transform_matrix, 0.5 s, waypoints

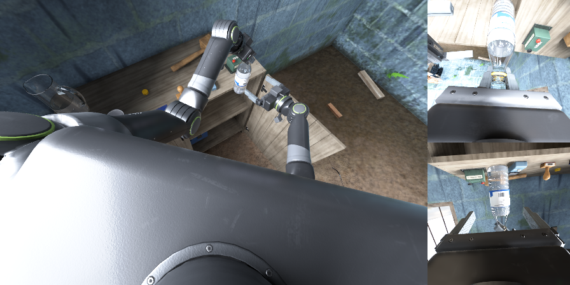R 629 -53 1012, 63 75 -21, -77 64 0, 110. L 697 12 1085, 50 -41 -76, 64 77 0, 26. Camera 112 13 1600, 35 9 -93, 24 -97 0
right matrix: -0.136 -0.766 0.628 0.629 -0.158 0.642 0.750 -0.053 -0.978 0.003 -0.208 1.012; gripper: 0.110
left matrix: -0.587 0.640 0.496 0.697 0.490 0.768 -0.411 0.012 -0.644 0.002 -0.765 1.085; gripper: 0.026

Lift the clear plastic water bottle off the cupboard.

right matrix: -0.135 -0.766 0.628 0.644 -0.158 0.642 0.750 -0.033 -0.978 0.002 -0.208 1.013
left matrix: -0.589 0.636 0.498 0.696 0.489 0.771 -0.407 0.013 -0.643 0.003 -0.766 1.086; gripper: 0.021
